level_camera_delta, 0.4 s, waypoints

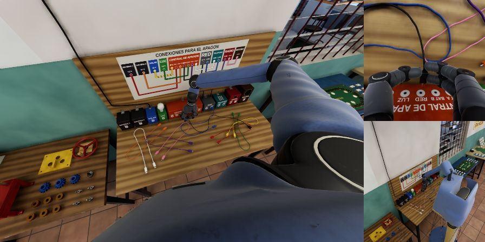R 51 837 620, -9 100 -5, -95 -10 -29, 6, tips 0 -16 158, 15 9 160, -15 15 160. Base. Head -20 54. Camera 884, 0 81 58, 100 0 0

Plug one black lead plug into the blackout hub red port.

R498509514501497501494t500509495i500490494m500490495 B500500500
